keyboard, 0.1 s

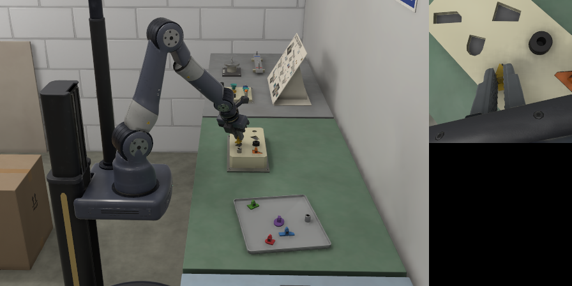R 93 837 1836, 27 85 46, 85 0 -52, 11. Base. Camera 930, 0 43 90, 100 0 0

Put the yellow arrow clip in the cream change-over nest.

> f1 x11
